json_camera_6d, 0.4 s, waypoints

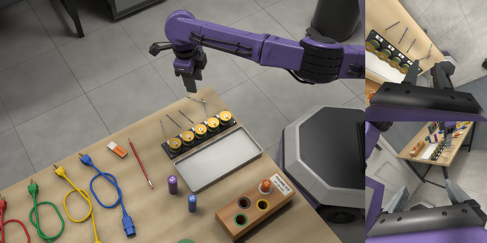R 269 -410 1290, -15 99 -6, -92 -12 38, 94. L 33 -111 1231, 18 58 80, 35 -79 50, 37. Camera 1061, -3 -56 -83
{"right": {"position": [0.269, -0.410, 1.290], "rotation": [-0.372, -0.111, -0.922, -0.916, -0.121, 0.384], "gripper": 0.094}, "left": {"position": [0.033, -0.111, 1.231], "rotation": [-0.922, -0.187, 0.341, 0.346, -0.793, 0.502], "gripper": 0.037}}

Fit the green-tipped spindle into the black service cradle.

{"right": {"position": [0.269, -0.410, 1.290], "rotation": [-0.371, -0.112, -0.922, -0.916, -0.120, 0.383], "gripper": 0.094}, "left": {"position": [0.023, -0.100, 1.278], "rotation": [-0.890, -0.140, 0.433, 0.370, -0.777, 0.509], "gripper": 0.036}}
